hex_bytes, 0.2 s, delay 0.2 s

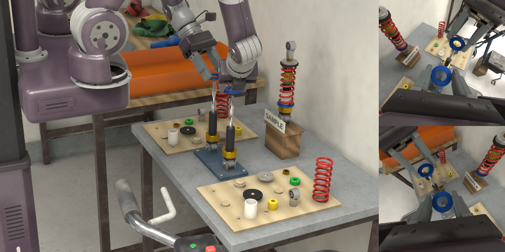R 123 583 1488, -5 70 71, 100 0 8, 48. L 78 583 1586, 50 70 -52, -73 1 -69, 49. Base. Camera 840, 1 43 90, 100 -1 0

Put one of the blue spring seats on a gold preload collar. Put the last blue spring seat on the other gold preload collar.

6B48089578088008039806AD7FD95B80E8007F1963800800800
